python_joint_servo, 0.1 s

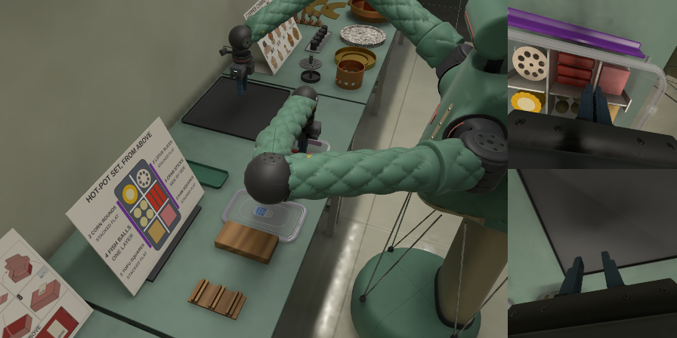R joints 118 36 -126 96 -68 70 56, 832 -205 962, 0 0 -100, -13 -99 0, 30. L joints 97 31 -103 126 -88 79 -4, 554 -3 877, -4 1 -100, -99 13 4, 2. Torso joints 585. Base. Camera 408 1195 1863, 19 -72 -67, -97 -26 0
right.servo_j([2.068, 0.633, -2.205, 1.675, -1.195, 1.225, 0.985])
right.gripper.move(0.030)
left.servo_j([1.699, 0.536, -1.798, 2.192, -1.540, 1.380, -0.063])
left.gripper.move(0.002)
torso.move(0.585)
base.move(0.000, 0.000, 0.000)

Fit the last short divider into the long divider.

left.servo_j([1.694, 0.536, -1.811, 2.210, -1.599, 1.368, -0.034])
left.gripper.move(0.000)
